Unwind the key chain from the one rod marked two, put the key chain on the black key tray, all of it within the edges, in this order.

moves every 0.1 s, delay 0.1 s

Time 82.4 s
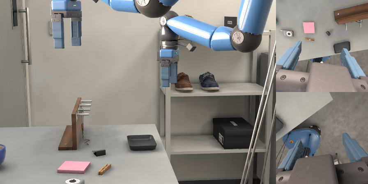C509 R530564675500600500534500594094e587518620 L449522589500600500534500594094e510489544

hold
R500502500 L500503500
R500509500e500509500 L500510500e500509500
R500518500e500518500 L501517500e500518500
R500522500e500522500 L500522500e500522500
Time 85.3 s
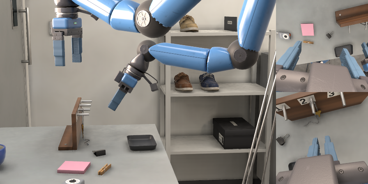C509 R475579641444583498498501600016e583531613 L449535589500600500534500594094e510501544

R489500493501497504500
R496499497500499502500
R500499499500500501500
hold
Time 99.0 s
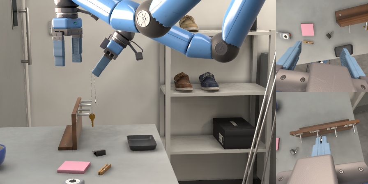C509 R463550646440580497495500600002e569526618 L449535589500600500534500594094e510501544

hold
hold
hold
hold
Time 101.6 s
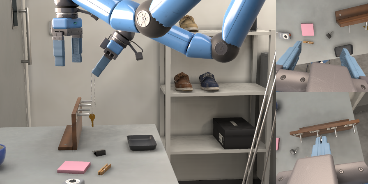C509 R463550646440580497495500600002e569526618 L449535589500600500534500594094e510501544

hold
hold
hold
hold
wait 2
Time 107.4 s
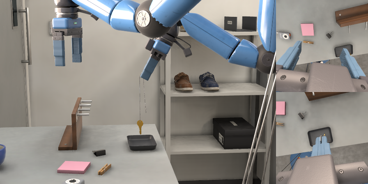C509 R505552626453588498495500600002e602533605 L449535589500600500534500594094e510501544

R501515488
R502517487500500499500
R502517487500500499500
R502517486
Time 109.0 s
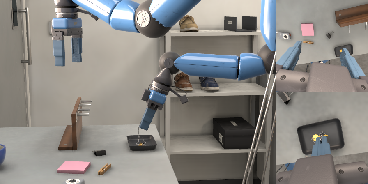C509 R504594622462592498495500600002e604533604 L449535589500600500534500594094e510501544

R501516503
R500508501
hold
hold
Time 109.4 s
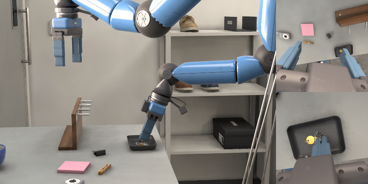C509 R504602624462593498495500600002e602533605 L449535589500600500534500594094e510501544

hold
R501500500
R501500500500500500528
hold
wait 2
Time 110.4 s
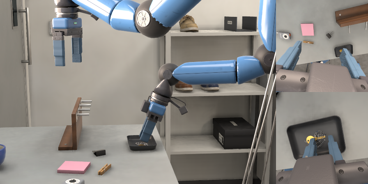C509 R504602624462593498495500600030e602533605 L449535589500600500534500594094e510501544

R504486500500500500540
R506476500500500500540
R508466501500500500540
R510459501500500500540
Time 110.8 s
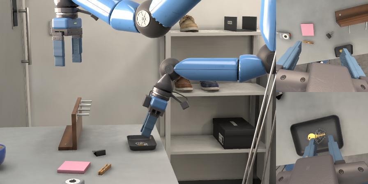C509 R506596624462593498495500600030e605533604 L449535589500600500534500594094e510501544

R510458500500500500540
R507466500500500499540
R505477501
R502488501500500500500
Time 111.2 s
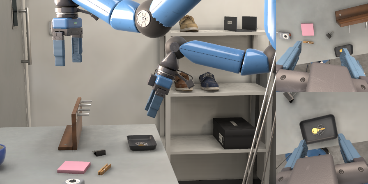C509 R510579624463593498495500600082e608533603 L449535589500600500534500594094e510501544

hold
hold
hold
hold
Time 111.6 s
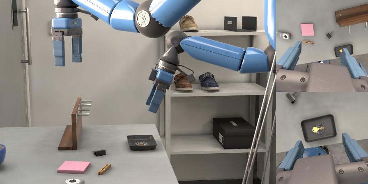C509 R510576624463593498495500600094e608533603 L449535589500600500534500594094e510501544

hold
hold
hold
hold
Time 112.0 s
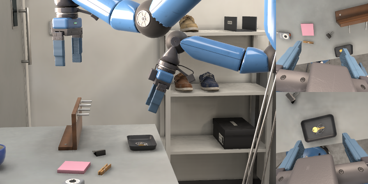C509 R510576624463593498495500600094e608533603 L449535589500600500534500594094e510501544

hold
hold
hold
hold
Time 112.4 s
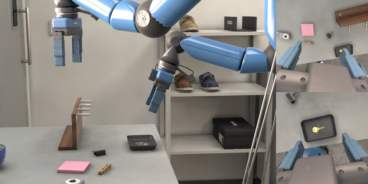C509 R510576624463593498495500600094e608533603 L449535589500600500534500594094e510501544

done
